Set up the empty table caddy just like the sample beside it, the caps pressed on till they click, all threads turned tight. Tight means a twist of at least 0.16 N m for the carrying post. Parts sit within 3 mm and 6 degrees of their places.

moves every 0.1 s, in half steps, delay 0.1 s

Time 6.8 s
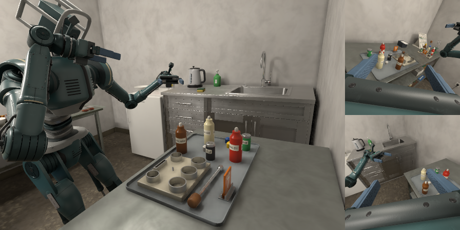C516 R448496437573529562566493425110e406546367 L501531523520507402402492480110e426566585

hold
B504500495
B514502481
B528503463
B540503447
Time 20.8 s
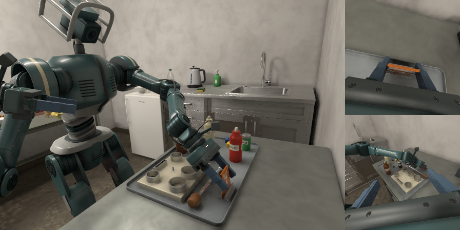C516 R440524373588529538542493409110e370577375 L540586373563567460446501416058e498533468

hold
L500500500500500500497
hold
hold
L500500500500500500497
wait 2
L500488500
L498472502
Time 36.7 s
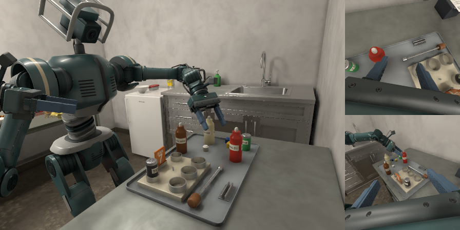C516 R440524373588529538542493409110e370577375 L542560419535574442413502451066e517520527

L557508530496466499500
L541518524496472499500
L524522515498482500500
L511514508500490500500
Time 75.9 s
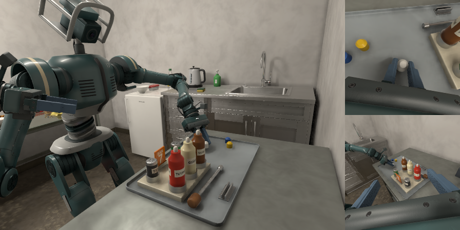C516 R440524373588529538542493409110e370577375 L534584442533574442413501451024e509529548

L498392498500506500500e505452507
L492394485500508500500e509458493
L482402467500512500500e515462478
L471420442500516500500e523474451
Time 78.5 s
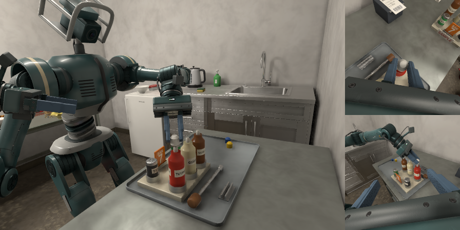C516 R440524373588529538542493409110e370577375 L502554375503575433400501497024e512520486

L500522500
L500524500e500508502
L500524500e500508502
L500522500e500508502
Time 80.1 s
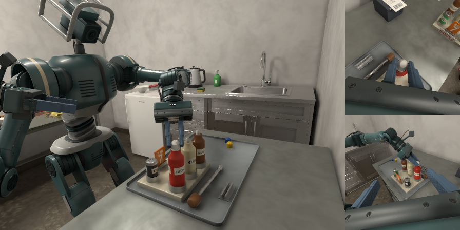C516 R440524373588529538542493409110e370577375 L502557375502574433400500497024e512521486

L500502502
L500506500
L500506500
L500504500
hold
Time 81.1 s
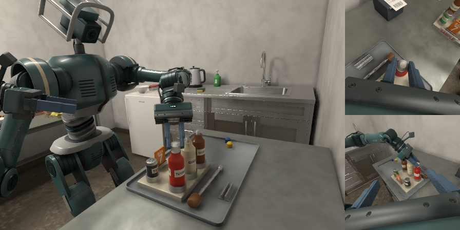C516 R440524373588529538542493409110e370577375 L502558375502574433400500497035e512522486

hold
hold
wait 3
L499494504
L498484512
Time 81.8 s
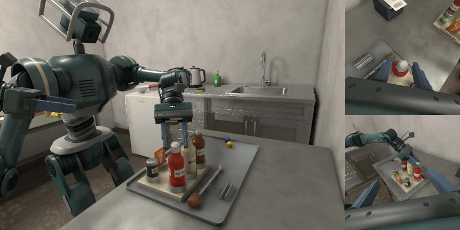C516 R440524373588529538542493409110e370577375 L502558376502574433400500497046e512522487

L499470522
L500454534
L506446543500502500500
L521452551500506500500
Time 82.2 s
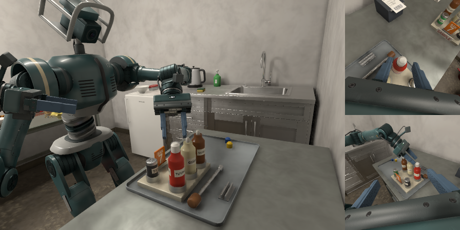C516 R440524373588529538542493409110e370577375 L502551381502574433400500497046e513519490

L538472562500510500500
L553500576502512500500
L560520583502514500500
L562528583500514500500
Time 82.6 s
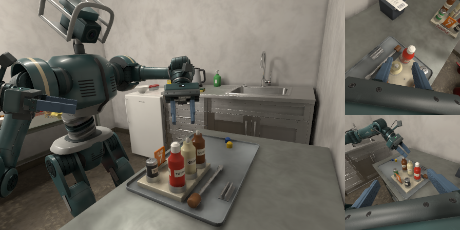C516 R440524373588529538542493409110e371577375 L512548397497574433400500505046e517519508

L562530581500514500500
L562530581500514500500
L564530581500512500500
L564530583500512500500
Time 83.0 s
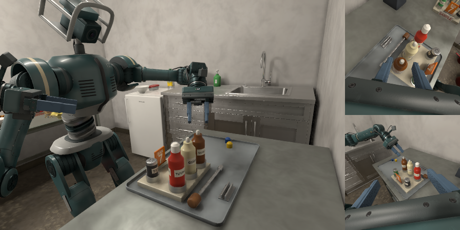C516 R440524373588529538542493409110e371577375 L524553412491574433401500514046e517523520

L562530583500514500500e490508559
L562530583500514500500
L562530583500514498500
L562528583500514498500
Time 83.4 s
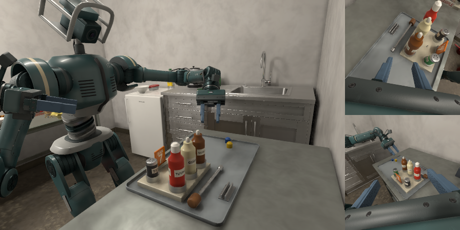C516 R440524373588529538542493409110e370577375 L537559430485574434403500523046e515525533

L562530583500514500500
L562530581500514500500
L564530581500514500500
L562532581500514498500
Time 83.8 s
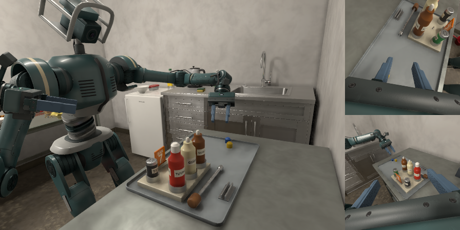C516 R440524373588529538542493409110e371577375 L550566448478574436405500533046e513528539

L558538578500512498500
L555548574502512500500
L545556558502512500500
L526558534500510500500
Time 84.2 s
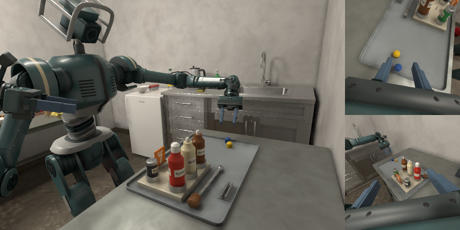C516 R440524373588529538542493409110e371577375 L562574464472574439409500541046e513530538

L512546516
L503526504
L502510500502500498500
hold
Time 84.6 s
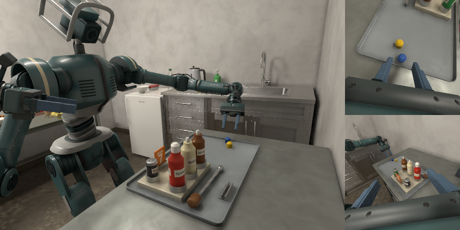C516 R440524373588529538542493409110e371577375 L564582467470574440410500544046e514533533

hold
hold
L497508494
L494520487
L487538478
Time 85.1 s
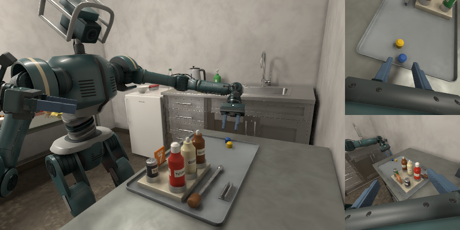C516 R440524373588529538542493409110e371577375 L564583467471574440410501544046e514533533

L484548472
L485542476
L490528483
L495514491
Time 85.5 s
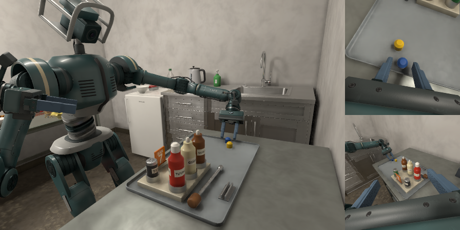C516 R440524373588529538542493409110e371577375 L561592461470574440410500544046e513538531

hold
hold
hold
L502500500500500500471
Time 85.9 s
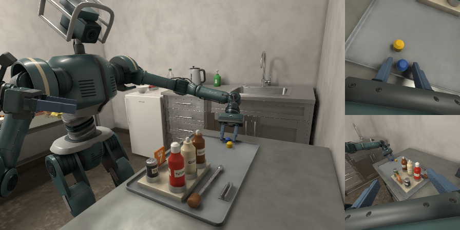C516 R440524373588529538542493409110e371577375 L561593461471574440410500544046e513538530

hold
L500500500
hold
hold
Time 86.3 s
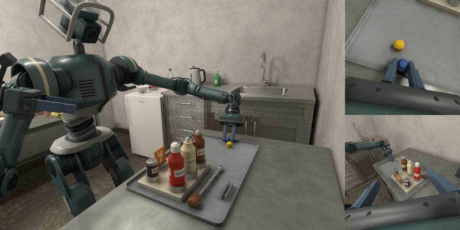C516 R440524373588529538542493409110e371577375 L561593461471574440410500544024e513538530

hold
hold
L500500500500500500490
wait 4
L500488500
L500472500
L500448500500498500500
L498426498500496500500
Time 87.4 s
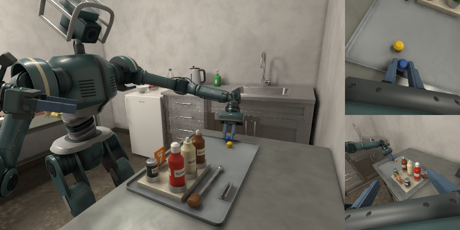C516 R440524373588529538542493409110e371577375 L561591461471574440410500544024e513537531

L488416482500492500500
L474416464500490500500
L461432444500486500500e501472520
L451446431500482502500
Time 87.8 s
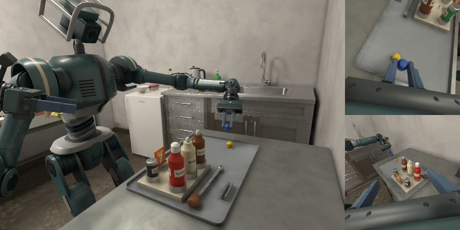C516 R440524373588529538542493409110e371577375 L557572455475575438408501539024e513530538

L444458422500482502500
L444462422500482500500
L444464420498482500500
L442466420498482500500
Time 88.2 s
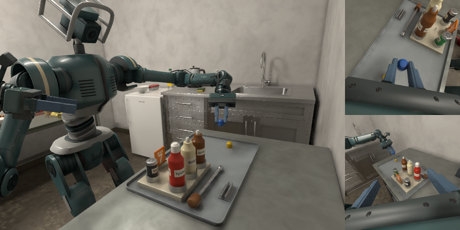C516 R440524373588529538542493409110e371577375 L546564439483575436403501526024e514527537

L442466420500482500500
L442466420500482502500
L444466422500482502500
L444466422500482500500
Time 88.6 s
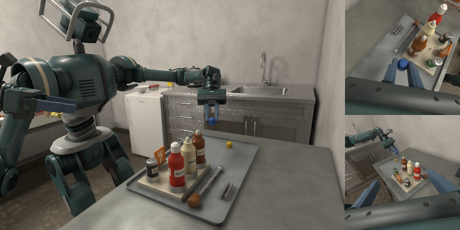C516 R440524373588529538542493409110e370577375 L535557424491574434401501515024e516525531

L444466422500482500500
L442466420500482500500e507470432
L442470420500482500500
L444476422500480500500
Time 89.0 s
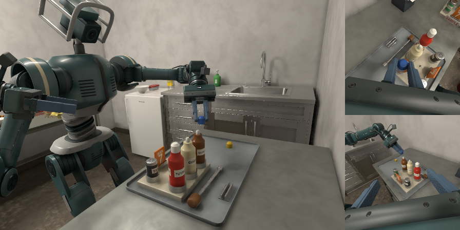C516 R440524373588529538542493409110e370577375 L523550407499574433400501502024e518520518

L451498431500482502500
L459518442500484500500
L476528467500488500500
L491528489
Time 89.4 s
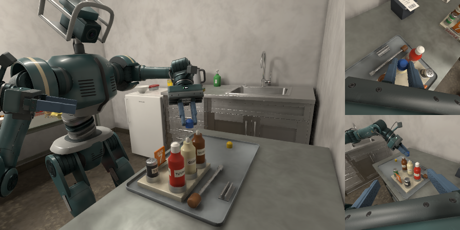C516 R440524373588529538542493409110e370577375 L512550391508575434401501488024e517518501

L500518500
hold
hold
hold
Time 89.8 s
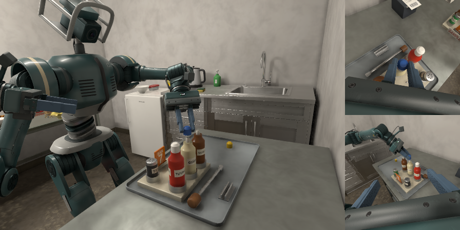C516 R440524373588529538542493409110e370577375 L512553391509574434401501487024e517519501

L500506500498498500500
L500514498498498502500
L500520498
L502520500
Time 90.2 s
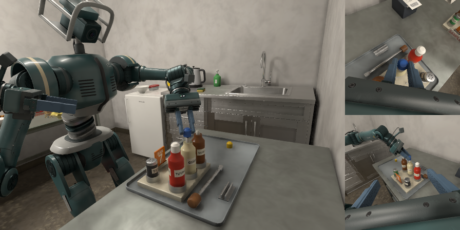C516 R440524373588529538542493409110e370577375 L512555391509574433401500486024e516520502

L500520500
L500522500
L500524500
L500524500
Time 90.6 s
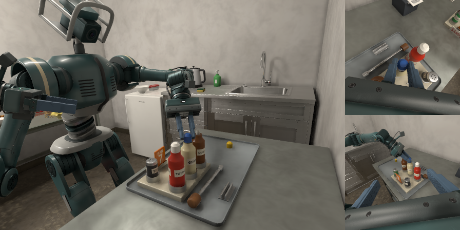C516 R440524373588529538542493409110e370576375 L512559391509573433401500486024e516522502

L500528502
L500534500
hold
L500532500
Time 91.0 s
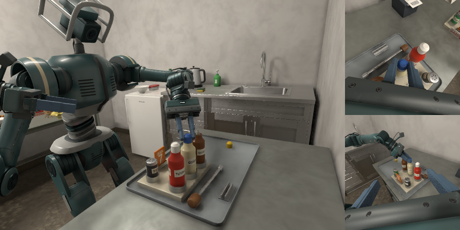C516 R440524373588529538542493409110e370577375 L512559391510572431401500486024e516523503

L500520502
L500508502
L500496500
L500486500
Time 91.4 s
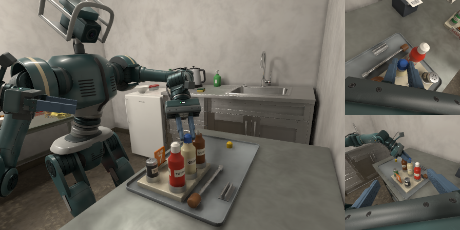C516 R440524373588529538542493409110e370577375 L512559391509573432401500486024e516523503

L500484500
hold
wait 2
L500502502
L500506502
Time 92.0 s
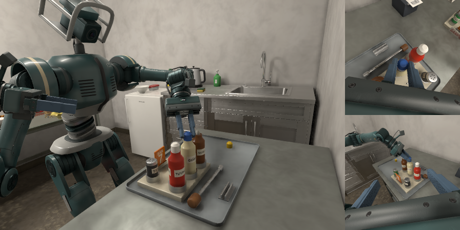C516 R440524373588529538542493409110e370576375 L512557391509574433401500486024e516522502

L500508500
L500508500
Le500496498
hold
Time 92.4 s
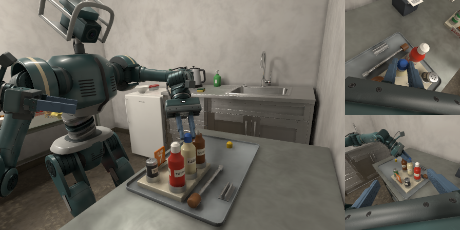C516 R440524373588529538542493409110e370576375 L512559391509574433401500486024e516523502

hold
hold
L500500500500500500521
hold
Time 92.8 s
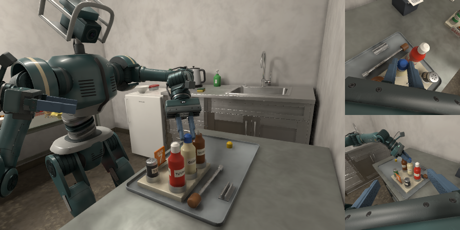C516 R440524373588529538542493409110e370577375 L512559391509574433401500486027e516522502

hold
hold
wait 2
L500498502
L499492508
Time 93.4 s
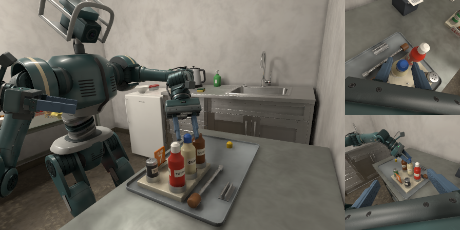C516 R440524373588529538542493409110e370577375 L512559391509574433401500486045e516522502

L498480516
L497466526
L501456538
L519470555500494500500
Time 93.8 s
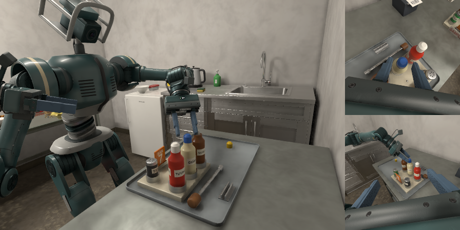C516 R440524373588529538542493409110e370577375 L511555394509574433401500486045e517520505

L537492569500486500500
L553516576500482500500
L561530577502480500500e498504576
L564536577502480500500
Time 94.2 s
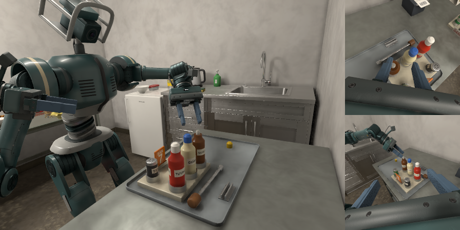C516 R440524373588529538542493409110e370577375 L518552407515574434402500478045e518519518

L564532577500480500500
L564534577500478500500
L564534577500478500500
L564534577500480500500
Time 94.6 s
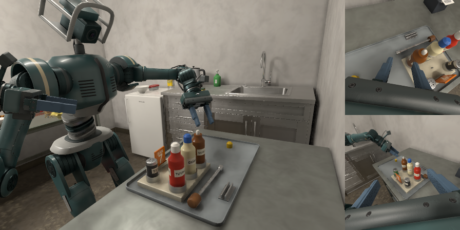C516 R440524373588529538542493409110e371577375 L532559424524574437407500464045e516521533

L564534579502480500500
L564536579502478500500e481498552
L563540575500478500500
L557548570500480500500
